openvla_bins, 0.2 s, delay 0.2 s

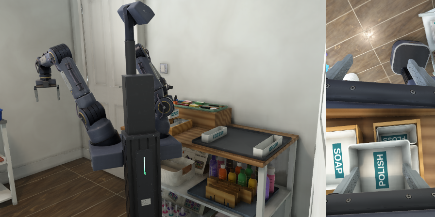R 35 19 1904, 27 84 47, 78 10 -61, 86. L -707 -58 1681, 3 98 21, 95 -9 31, 110. Base. Camera 552, -2 -98 -21

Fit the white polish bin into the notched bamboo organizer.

129 137 130 128 128 128 217 128 128 128 128 128 128 255 128 128 128
